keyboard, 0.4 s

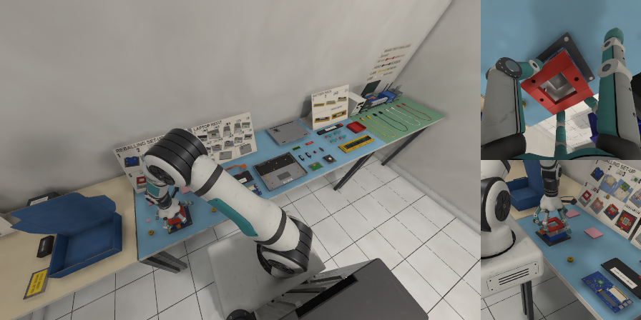R -343 845 316, -1 100 0, 43 0 -90, 92, tips 0 -58 147, 98 -32 141, 31 42 146, -31 42 146, -89 -29 145. Base. Camera 916, 0 77 64, 100 0 0

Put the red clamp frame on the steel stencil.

> f9 x15 middle 1 0 0 ring -1 0 0
